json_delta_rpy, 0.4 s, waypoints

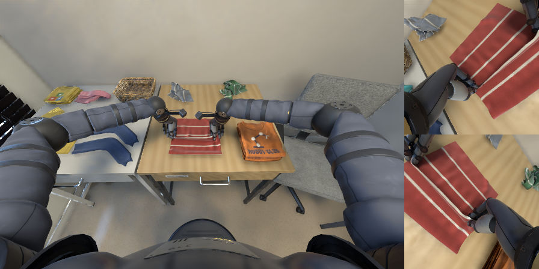R 550 -63 833, -37 -5 -93, 90 21 -37, 0, tips 14 47 123, 23 54 126, 3 52 126, -13 47 121, -27 49 109. L 561 151 832, -37 3 -93, -91 17 37, 0, tips 15 -44 124, 22 -50 126, 5 -47 126, -12 -47 122, -28 -49 109. Base. Head 0 52. Camera 125 0 1407, 61 0 -79, 0 -100 0

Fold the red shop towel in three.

{"right": {"position": {"x": 2.9, "y": -0.4, "z": -0.2}, "rotation": {"roll": 0.5, "pitch": -0.9, "yaw": 0.3}, "grip": 0.16, "thumb": {"thumb_x": 1.0, "thumb_y": -20.9, "thumb_z": 0.8}, "index": {"index_x": -1.3, "index_y": 10.4, "index_z": -2.0}, "middle": {"middle_x": 1.4, "middle_y": 18.5, "middle_z": -0.1}, "ring": {"ring_x": -1.1, "ring_y": 21.3, "ring_z": 1.2}, "little": {"little_x": -0.4, "little_y": 22.0, "little_z": 0.2}}, "left": {"position": {"x": 2.0, "y": -0.2, "z": 1.1}, "rotation": {"roll": 0.0, "pitch": -0.5, "yaw": 0.0}, "grip": 0.17, "thumb": {"thumb_x": 0.4, "thumb_y": 17.9, "thumb_z": 1.0}, "index": {"index_x": 0.8, "index_y": -16.2, "index_z": 0.1}, "middle": {"middle_x": -1.5, "middle_y": -22.8, "middle_z": 2.1}, "ring": {"ring_x": -0.2, "ring_y": -21.9, "ring_z": -0.1}, "little": {"little_x": -0.3, "little_y": -23.0, "little_z": 1.3}}, "base": {"forward": 0.1, "left": 0.0, "turn_left": 0.0}, "head": {"pan": -0.1, "tilt": 0.0}}
